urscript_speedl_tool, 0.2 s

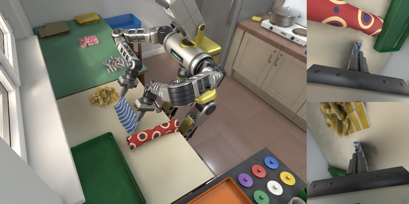R -187 829 867, -43 87 -24, 76 49 42, 3. L -81 829 677, -43 87 -24, -76 -49 -43, 3. Base. Camera 919, 0 72 70, 100 0 0

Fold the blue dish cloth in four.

speedl(in_tool([0.000, 0.102, 0.030, 0.15, -0.02, 0.01]), a=5) # right
rq_move(242) # right
speedl(in_tool([0.002, -0.104, 0.030, -0.14, 0.00, 0.00]), a=5) # left
rq_move(243) # left
set_base([0.000, 0.000, 0.00])
